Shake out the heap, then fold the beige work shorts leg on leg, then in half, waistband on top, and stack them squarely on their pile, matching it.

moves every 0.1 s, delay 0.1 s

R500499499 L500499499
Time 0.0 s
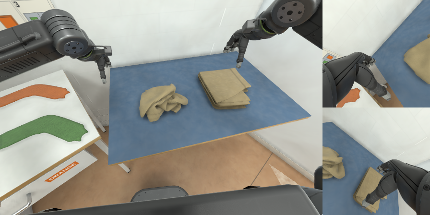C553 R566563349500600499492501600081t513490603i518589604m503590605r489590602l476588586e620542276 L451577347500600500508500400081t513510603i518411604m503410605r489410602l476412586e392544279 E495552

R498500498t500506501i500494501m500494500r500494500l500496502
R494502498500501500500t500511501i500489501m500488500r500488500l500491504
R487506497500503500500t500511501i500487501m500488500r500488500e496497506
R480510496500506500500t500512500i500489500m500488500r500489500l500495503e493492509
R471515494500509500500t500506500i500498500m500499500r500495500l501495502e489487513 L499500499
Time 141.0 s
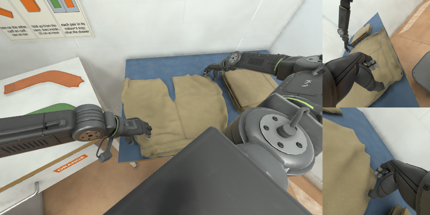C554 R577631395498600503446497584045t513511605i518568605m503568605r489568602l477570592e604556309 L483612291500600500409500458046t513490605i518432605m503432605r490431602l477430592e397549250 E463554

R509500503500504500500
R511500504500505500500t499499499
R512500504501505500500
R512500504501505500500
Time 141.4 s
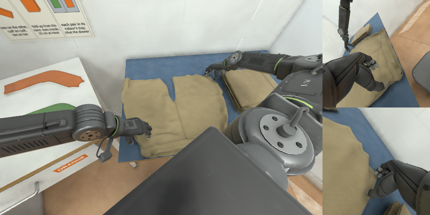C554 R580631396498600503450497586045t514511605i518568605m503568605r489568602l477570592e603556310 L483612291500600500409500458046t513490605i518432605m503432605r490431602l477430592e398549250 E463554

R512499504501505500500
R512499504500505500500t498500500
R511500504500505500500
R509500502
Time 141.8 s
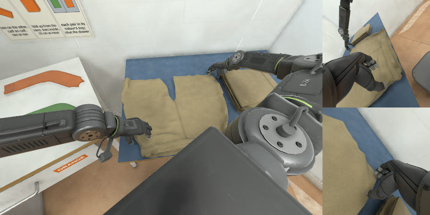C554 R584631398499600503455497589046t514510604i518568605m503568605r489568602l477570592e603556310 L483612291500600500409500458046t513490605i518432605m503432605r490431602l477430592e397549250 E463554

R506499501501502500500
Rt498501500
hold
hold
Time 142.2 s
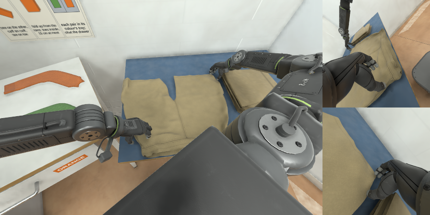C554 R586631399498600503458496591045t512510604i518568605m503568605r489568602l477570592e603556310 L483612290500600500409500458046t513490605i518432605m503432605r490431602l477430592e397549250 E463554

hold
R500497499
R500495499
R500492499t500500501
R499490498
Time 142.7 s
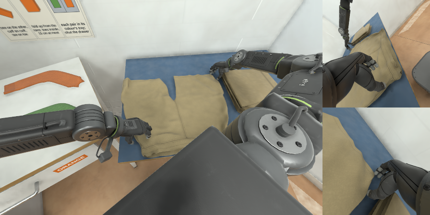C554 R586631399499600503458496591045t511511604i518568605m503568605r489568602l477570592e603556310 L483612290500600500409500458046t513490605i518432605m503432605r490431602l477430592e397549249 E463554

R499488498t501500500
R499486498
R499483499
R500481499
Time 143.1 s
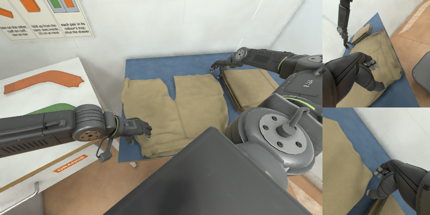C554 R586627399499600504458496591045t512511605i518568605m503568605r489568602l477570592e604556309 L483612290500600500409500458046t513490605i518432605m503432605r490431602l477430592e397549249 E463554

R500480499
R500479498
R497479498500498500500
R493479498500495500500
